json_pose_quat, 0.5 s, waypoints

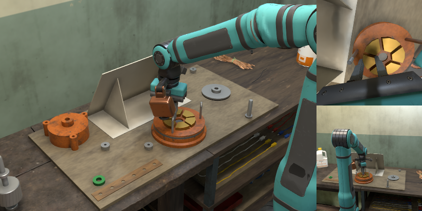R 533 21 70, 0 0 -100, -87 -50 0, 32. Camera -311 791 841, 64 -55 -54, -65 -76 0
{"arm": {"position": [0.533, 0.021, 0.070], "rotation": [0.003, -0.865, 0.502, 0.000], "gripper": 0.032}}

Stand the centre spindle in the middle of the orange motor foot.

{"arm": {"position": [0.533, 0.021, 0.071], "rotation": [0.000, -0.863, 0.505, 0.005], "gripper": 0.047}}
